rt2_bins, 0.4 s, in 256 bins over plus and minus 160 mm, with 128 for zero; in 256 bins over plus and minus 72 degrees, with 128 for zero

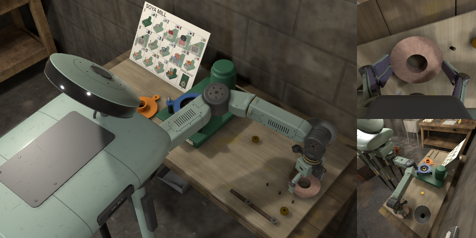R 614 -448 39, 0 0 -100, -93 37 0, 111. Base. Camera -303 -647 1285, 53 45 -72, 61 -79 -5

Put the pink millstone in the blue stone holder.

0 128 138 144 128 128 128 41 128 128 128
